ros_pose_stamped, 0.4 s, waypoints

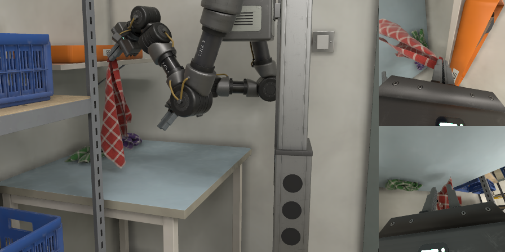R 365 -103 932, 53 45 -72, -66 75 -2, 24. L 504 35 1201, 72 -37 -59, 54 -24 81, 2. Base. Camera -79 1489 1236, 21 -96 -18, -98 -21 -1
right_pose: {position: {x: 0.3654, y: -0.1033, z: 0.9323}, orientation: {x: -0.331, y: 0.866, z: 0.123, w: 0.353}}
right_gripper: {position: 0.0245}
left_pose: {position: {x: 0.5038, y: 0.0351, z: 1.2015}, orientation: {x: 0.753, y: 0.476, z: 0.229, w: 0.393}}
left_gripper: {position: 0.0024}
base: {forward: 0.0000, left: 0.0000, turn_left: 0.000}

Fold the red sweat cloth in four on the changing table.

right_pose: {position: {x: 0.3655, y: -0.1032, z: 0.9323}, orientation: {x: -0.331, y: 0.866, z: 0.123, w: 0.353}}
left_pose: {position: {x: 0.5038, y: 0.0351, z: 1.2016}, orientation: {x: 0.753, y: 0.476, z: 0.229, w: 0.393}}
left_gripper: {position: 0.0032}
